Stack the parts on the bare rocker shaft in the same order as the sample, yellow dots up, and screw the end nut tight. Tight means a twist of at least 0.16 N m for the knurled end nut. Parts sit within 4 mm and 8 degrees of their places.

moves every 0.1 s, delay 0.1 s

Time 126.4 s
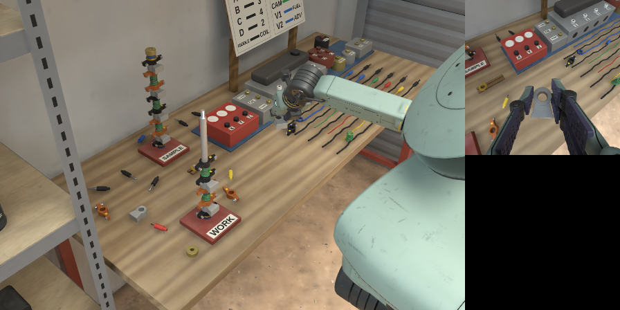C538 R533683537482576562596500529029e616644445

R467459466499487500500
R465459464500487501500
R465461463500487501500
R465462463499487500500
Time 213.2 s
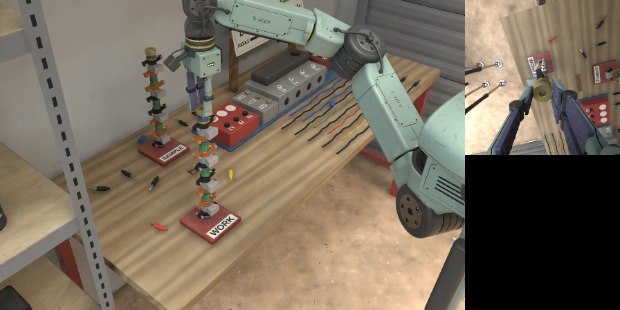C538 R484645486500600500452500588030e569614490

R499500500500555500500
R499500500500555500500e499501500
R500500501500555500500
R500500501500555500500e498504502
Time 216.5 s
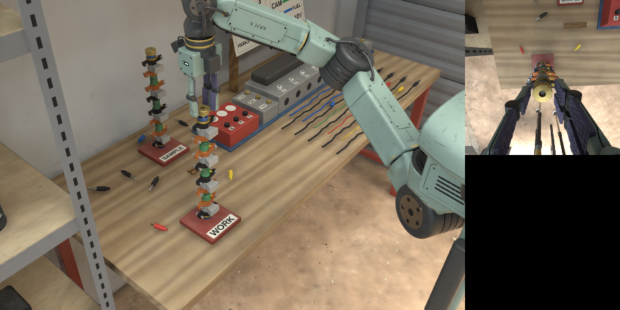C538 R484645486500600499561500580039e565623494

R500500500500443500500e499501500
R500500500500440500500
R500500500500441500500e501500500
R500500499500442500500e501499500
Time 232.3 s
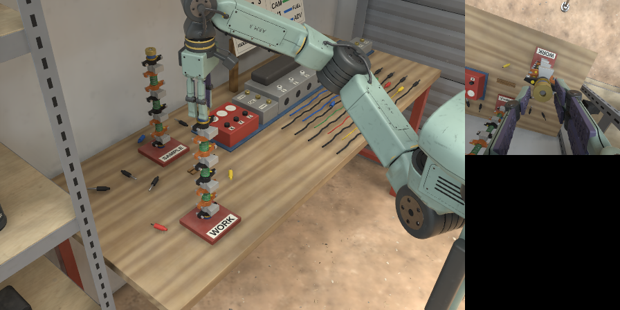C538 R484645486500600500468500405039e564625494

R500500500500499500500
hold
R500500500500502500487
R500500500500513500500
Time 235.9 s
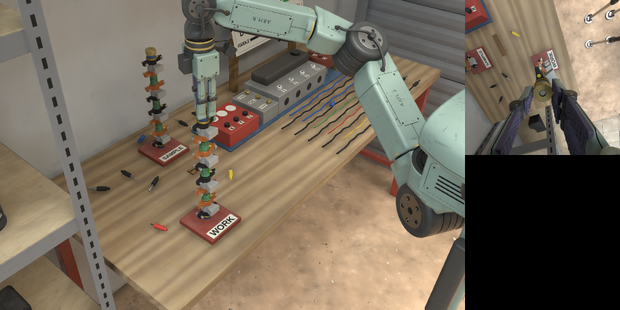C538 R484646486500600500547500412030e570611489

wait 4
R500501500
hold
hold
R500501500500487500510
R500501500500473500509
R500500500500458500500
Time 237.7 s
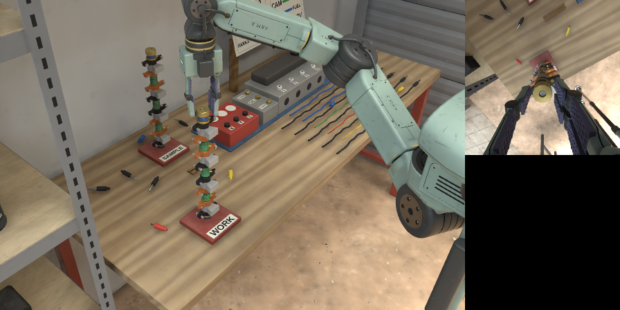C538 R484646486499600500591501541039e566621494

R500500500500444500500
R500500500500444500500e499501500
R500500500500444500500
R500500500501445500500
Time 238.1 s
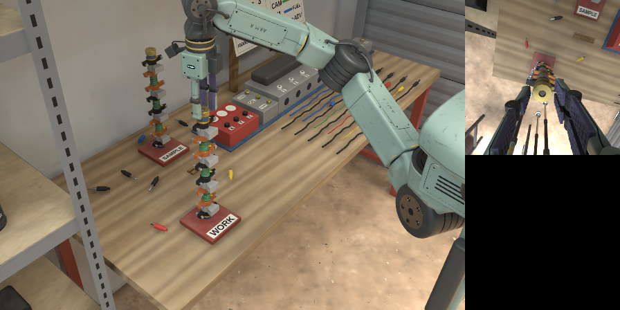C538 R484646486500600499534501594039e565624494

R500501500500445500500
R500500500500444500500e498503500
R500500500500444500500e500499499
R500500500500444500500
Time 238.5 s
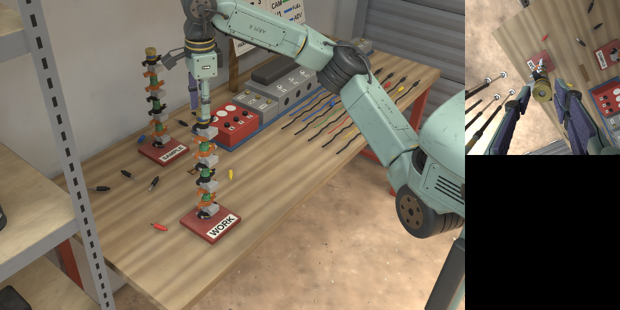C538 R484646486500600499458501591039e564626495

R500500500500445500500e500499500
R500500500500444500500
R500499500500445500500e501497499
R500500500500445500500
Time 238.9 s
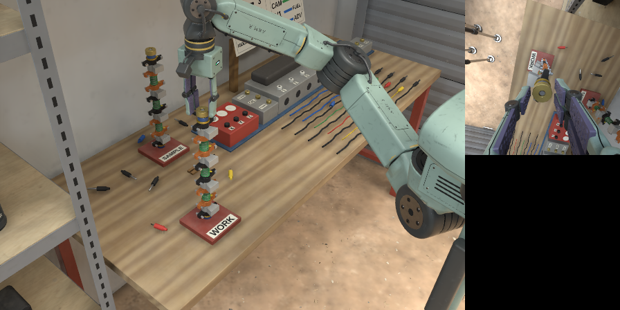C538 R484646486500600500406500534039e564625495

R500500500500444500500e501499500
R500501500500444500500
R500500500500444500500e502500500
R500500500500444500500
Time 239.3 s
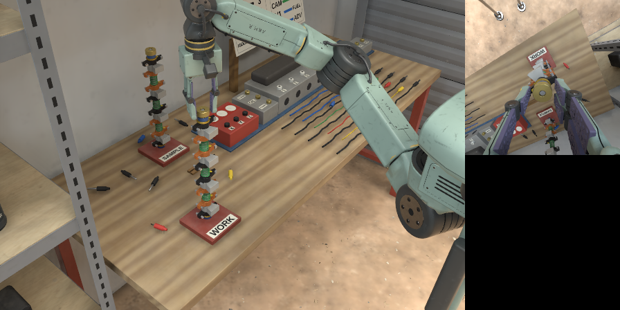C538 R484646486500600500410500457039e564625495

R500499500500446500500e501498499
R500500500500453500500
R500500500500464500500e502498500
R500501500500478500500
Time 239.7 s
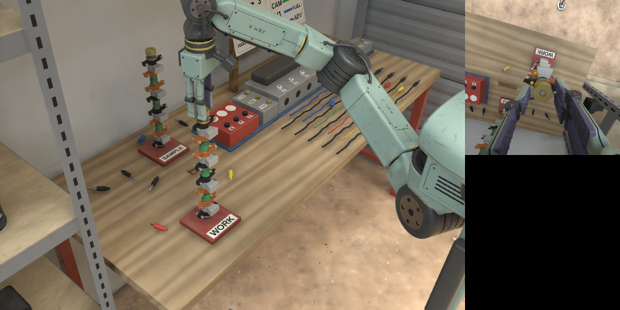C538 R484646486500600500462500407039e564625495

R500500500
hold
hold
R500500500500514500484
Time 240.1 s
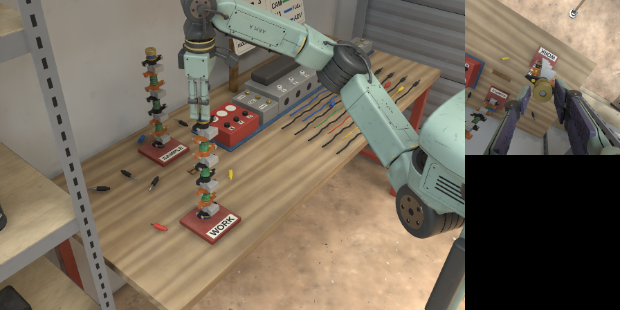C538 R484646486500600500481500402039e564625495

R500500500500528500500
R500500500500541500500
R500500500500550500500
R500500500500555500500
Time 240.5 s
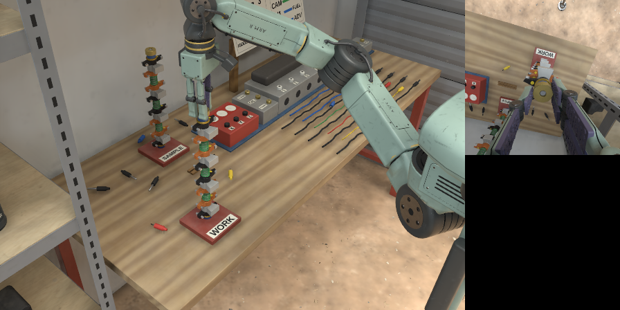C538 R484646486500600500449500414031e565624494

R500500500500556500500
R500500500500556500500
R500500500500555500490
R500500500500555500500
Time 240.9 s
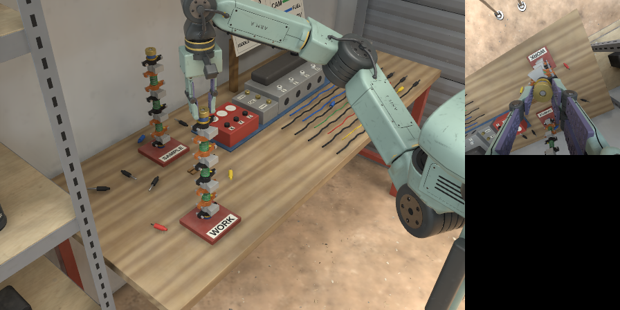C538 R484646486500600500403500475030e567620493

R500500500500555500500
R500500500500555500500
R500500500500555500500e502493496
R500500500500556500500e501497498
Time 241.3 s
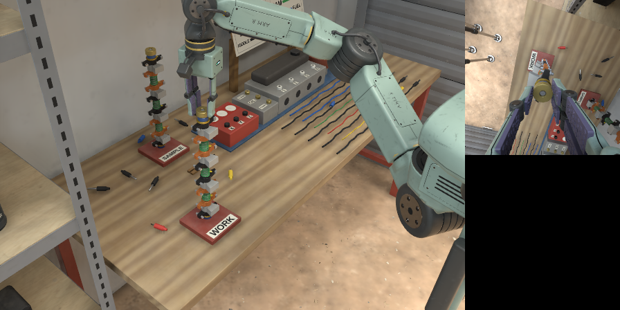C538 R484646486500600499414500550030e569616491

R500500500500555500500
R500500500500556500500e499499500
R500500500500556499500
R500500500500554500500e498504502
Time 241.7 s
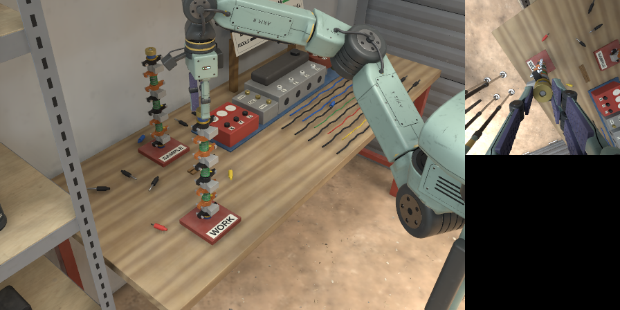C538 R484646486500600500476500597030e569614491

R500500500500556500500
R500500501500555500500e499502501
R500500501500555500500e499501501
R500500501500556500500e500500500
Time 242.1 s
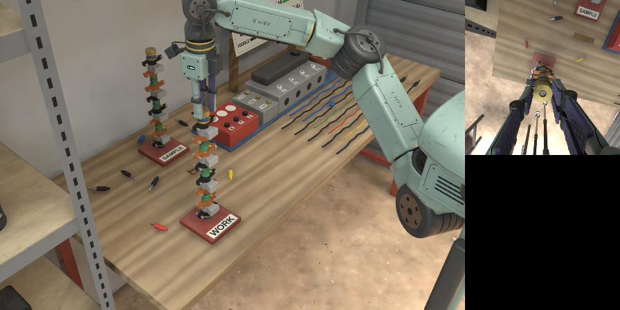C538 R484646486500600500551500586030e569614491

R500500500500556500500e500501501
R500500500500556500500
R500500500500556500500e499502501
R501500500500557500500
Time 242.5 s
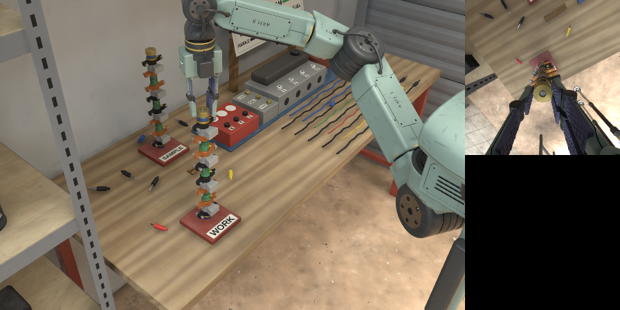C538 R483646486500600500597500525030e569614491

R500500500500493500500e501498499
hold
hold
hold
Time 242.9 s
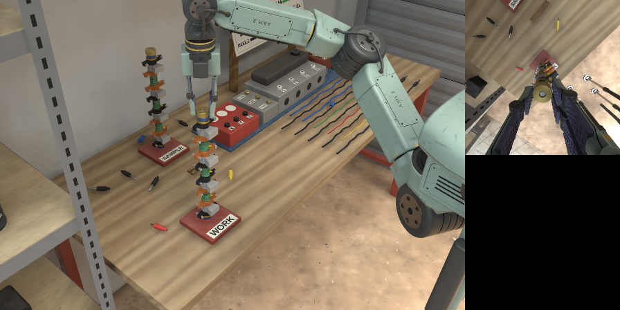C538 R484646486500600500600500508030e569614491

hold
R500500499500508500500
R500500499500516500500e499501500
R500500499500514500500
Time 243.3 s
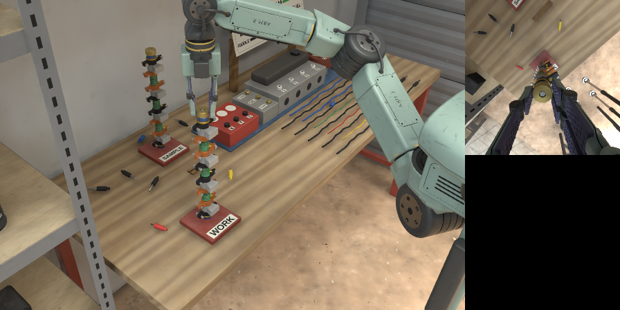C538 R484646486499600500600500507030e569614491

hold
hold
hold
R500490499499501500535
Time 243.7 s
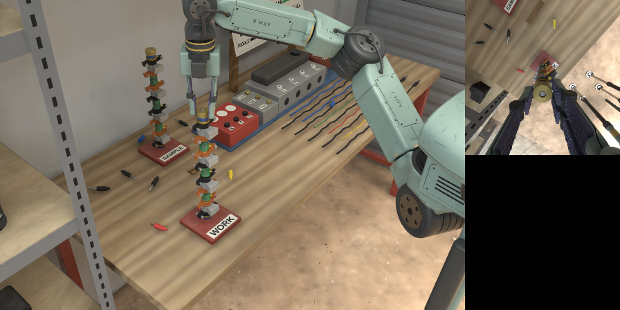C538 R484646486500600500600500495030e569614491

R502481496499500500500
R507480486496499500500
R514492475493497500500
R518502466491497500500
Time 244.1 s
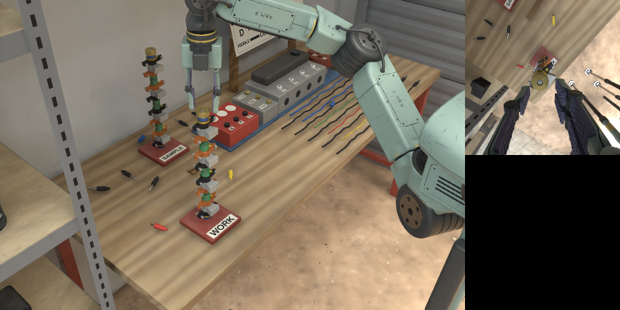C538 R485641483500600497600500496045e569612489

R522502458491497500500
R525500455492499500500e516505510
R526500455493502500500e512514513
R523502464494504499500e509514512
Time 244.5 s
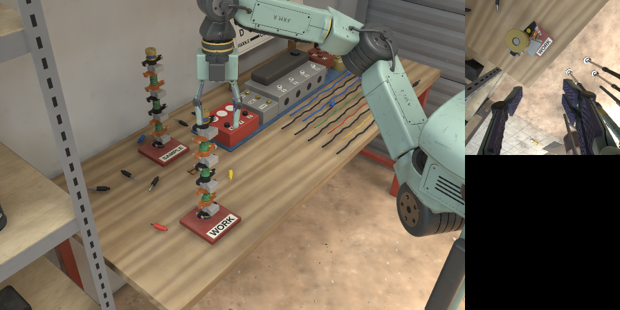C538 R494641465499599486600501499065e576613493

R517502476495504499500
R510501487
R504501495
hold
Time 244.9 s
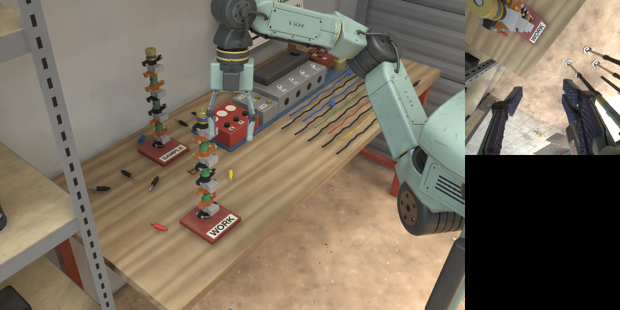C538 R500642457498598481600501495065e580617496

hold
hold
hold
R500500500
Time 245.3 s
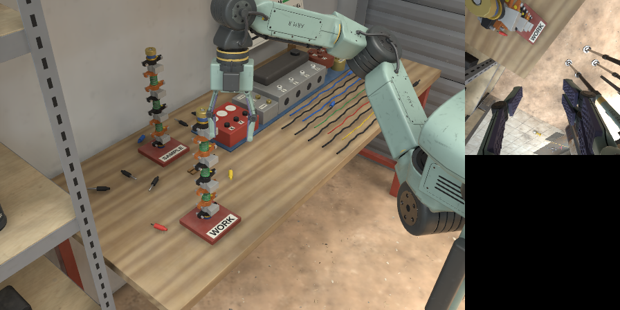C538 R501642457499598480600500495065e580617496

hold
hold
hold
hold
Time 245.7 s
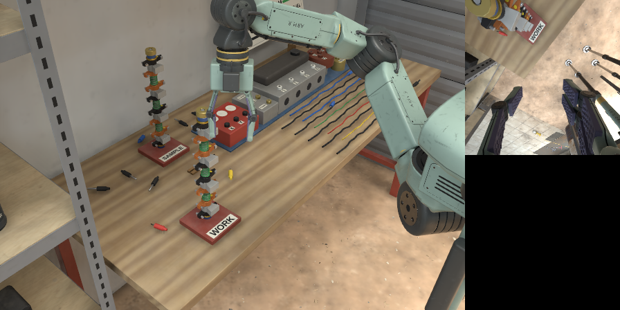C538 R501642457499598480600500495065e580617496

hold
hold
hold
hold
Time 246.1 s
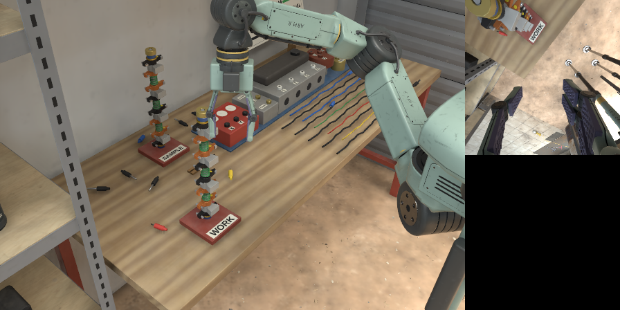C538 R500642457499598480600500495065e580617496

done
